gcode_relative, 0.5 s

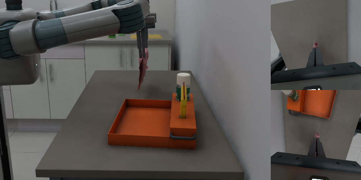R 587 -13 210, 6 -3 -100, -97 21 -7, 3. L 644 242 209, 5 -1 -100, 98 -21 5, 3. Base. Camera 344 -1472 504, 14 95 -30, 99 -14 0

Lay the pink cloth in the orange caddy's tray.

T1 G91 G1 X48.6 Y-97.8 Z4.7 A-0.5 B-2.9 C-2.4 S5.7
T2 G91 G1 X59.6 Y-100.2 Z3.5 A-0.9 B-2.7 C-2.1 S5.0
